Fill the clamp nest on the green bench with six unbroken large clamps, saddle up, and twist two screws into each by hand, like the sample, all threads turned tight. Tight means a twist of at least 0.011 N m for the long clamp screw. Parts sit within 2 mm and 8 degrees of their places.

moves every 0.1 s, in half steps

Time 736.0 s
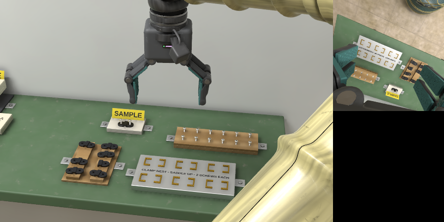C532 R500619453500600501400500503112e564542352

hold
B500500495
B500500483
R500500498 B500500466
R503498497 B500500451
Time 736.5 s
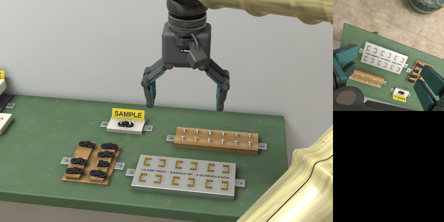C532 R511619446500600500401500510112e567542345

R503498497 B500500439
R501498497 B500500433
B500500431
R499500498 B500500434
B500500442
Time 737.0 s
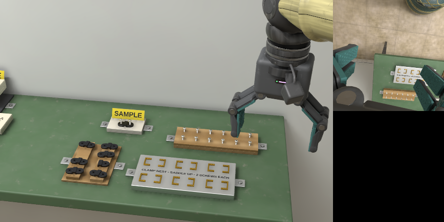C532 R547619419500600501406500534112e577542307

R498500501 B500500454
B500500470
R495500503
R495500506
R496500505
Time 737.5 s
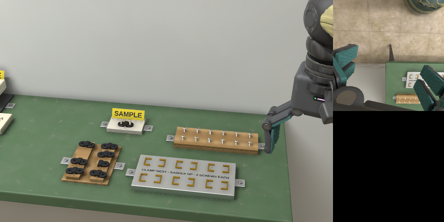C532 R555619410500600501409500541112e578542292

hold
hold
hold
hold
R484504509502492499500
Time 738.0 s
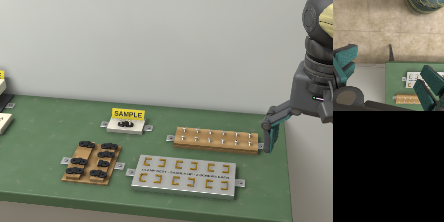C532 R555619410500600501408500540112e578542293

R468510521504482499500
R448518533506472498500
R432522542508466497460e493500548
R416530554509462499460e489502563
R403536563510456500460e485502575
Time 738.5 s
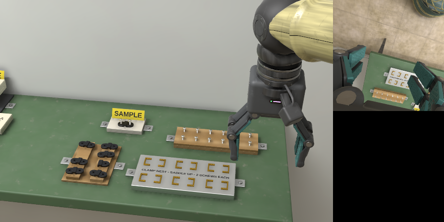C532 R538625421501600507401500512082e575541304

R392538569513450501460e483506582
R387538570513448501460e482512585
R386540568514446502465e484520586
R388542567514444505500e486528587
R391540567513442508500e488536585
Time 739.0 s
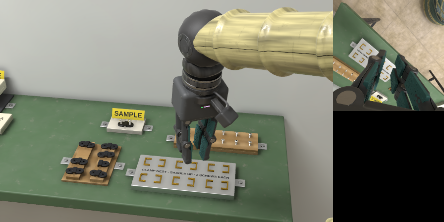C532 R508636439494598516407500463021e570544327

R392540566513442508500e486542587
R391540565513442508500e486550587
R391540565513444511500e484556591
R394540565510448510500e480562591
R397542565510450510500e474566593
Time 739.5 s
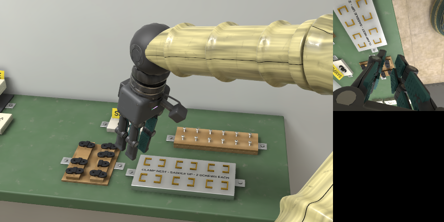C532 R480647456478596518437500422021e564557352

R400544563508454511500e469568590
R406546558507458510500e466572586
R425550547506464508500
R446554534505470506500
R470548520504480505500
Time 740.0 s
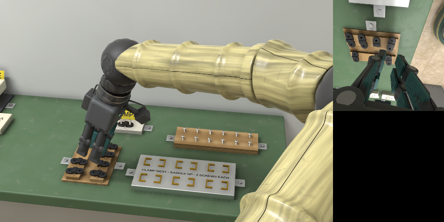C532 R460660468466593512467500406021e556575372

R486540508502490503500
R497522502
hold
hold
hold
hold
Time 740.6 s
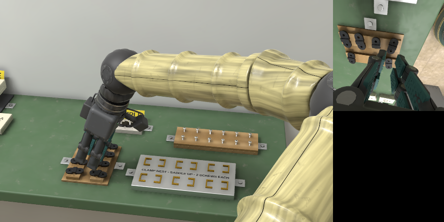C532 R459664469465593512469500405021e555579375

R498512501500498500500
R498522501
R498528501
R500522500e504520505
R499516498e505518504
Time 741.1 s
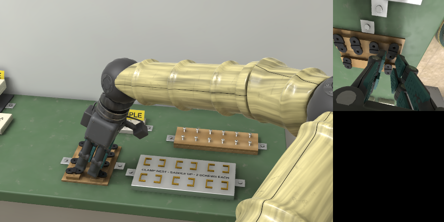C532 R458670469465593511470500405021e555582376

R499512498e502510503
R500508500e498504504
Re500502500
R500500500
R500500500498500501491
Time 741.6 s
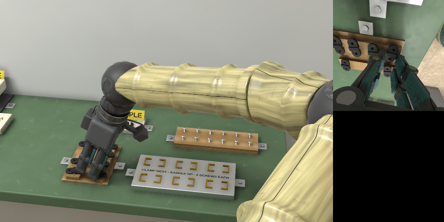C532 R458671469465593511470500405021e556583376

hold
hold
hold
R500500500500500500493
R500500500500500500504
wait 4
R500486500
R506472501500498500500
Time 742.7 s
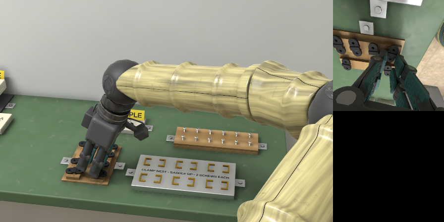C532 R459669469464593511470499405017e556583376

R528464497497496502500
R551470492495496504500
R579482489494494505500
R597492487492494506500e555530457
R608498485490492507500e559538455
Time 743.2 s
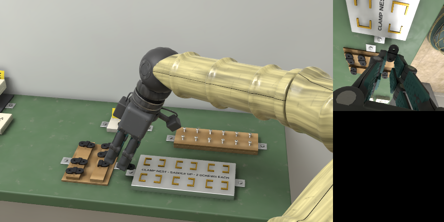C532 R478664466460592504475493403017e565585368

R618500486489492505500e555536453
R618500486489492505500e545530457
R615500485489492505500e539528462
R611500486491492504500e532522466
R607500487491492504500e526520471
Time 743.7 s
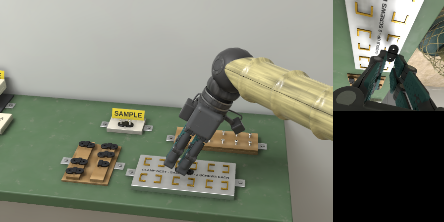C532 R509664463455589493483484403017e578593357

R589502490492494503500e519518479
R573504491494494502500e512514489
R545512494494496499500e504512499
R525518497496498501500
R510514500
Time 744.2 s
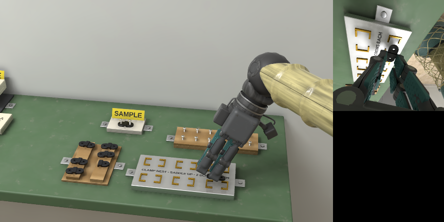C532 R523667461453587487487478403017e581597353

hold
hold
hold
hold
R499502498
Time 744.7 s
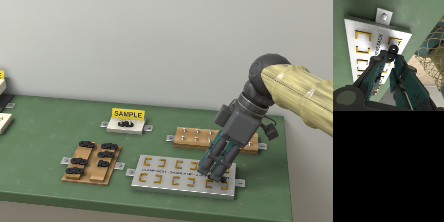C532 R524667461453588487487478403017e581598353

R500504497
R500508497
R499508498
R499508498
R500508500
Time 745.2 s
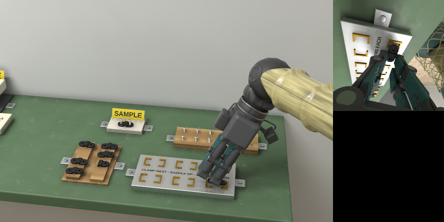C532 R524669460453588487487478403017e581598353

R500508500
R501504502
R500500500503500498500
R499502498512500493500
R498502497521500487500
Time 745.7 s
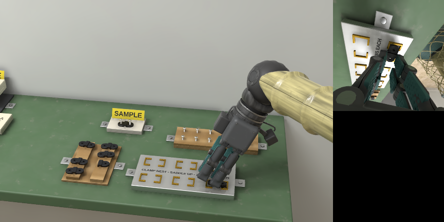C532 R524670460456590492486485402017e582598352

R498504494525500487500
R496506495523500488500
R498504497515500494500
hold
R500502500500500500500
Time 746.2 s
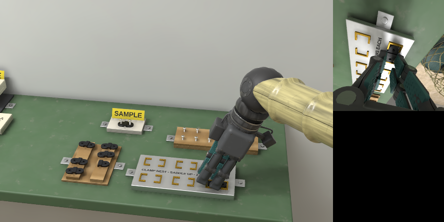C532 R523671459463593505485499401017e585594345

hold
R500502500500500500510
R500502500500500500505
hold
hold
R498500501
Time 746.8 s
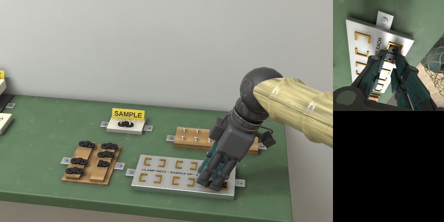C532 R523671459463593505485500401022e585594345

R498488501e500500500
R492472503e498494501
R474464512500502500500e489486513
R450464524500504500500e477478529
R425478537e464480549
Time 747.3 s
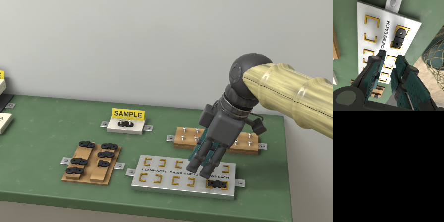C532 R516664463463593506484500401022e583592348

R405488547500504500500e453484564
R392498552500506500500e444488573
R387500555502506499500e440492574
R387500555502506499500e434494575
R387498555500506500500e430494573
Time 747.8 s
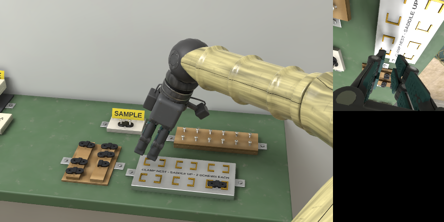C532 R487663477464593507479499402022e568589367

R387498555500506500500e426496571
R387500555503506500500e422496569
R391500555503506500500e422496562
R397500553501506502500e420502561
R410502546e428504550
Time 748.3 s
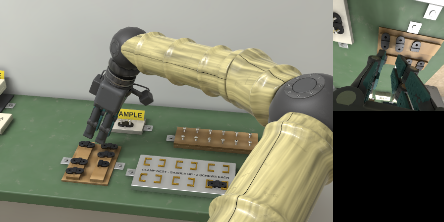C532 R458663491464593509474499403022e546588385

R425506537502504499500e439504539
R450512524
R472520513
R492518506501502502500
R498508501
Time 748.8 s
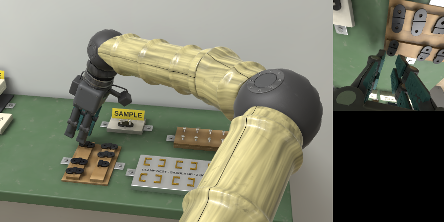C532 R449667496464593510472499404022e536590392

hold
hold
R502506499500498500500
R502514499500496500500
R502518499
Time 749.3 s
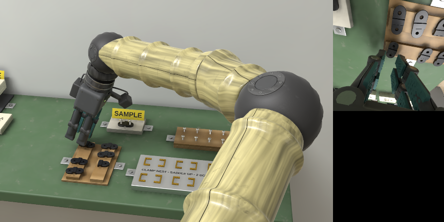C532 R449669496464593509474500403022e536591392

R500516500
R499512498
R499508498
hold
hold
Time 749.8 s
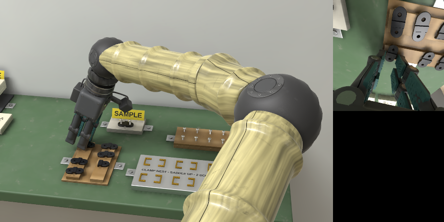C532 R449671495464593510474500403022e536592393

R500500500500500500489
hold
hold
hold
R500500500500500500493
R500500500500500500504
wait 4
R500486500
R506470498
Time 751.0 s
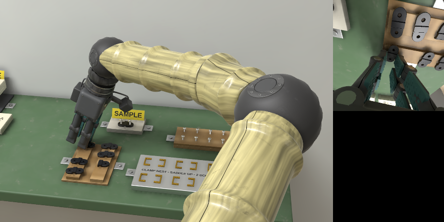C532 R449670496464593510474500403017e536592393

R529464492498498501500e521492487
R553468484495496504500e540500476
R581482478494496505500e555506467
R599492473494496505500e565510460
R609496470492496503500e569516455
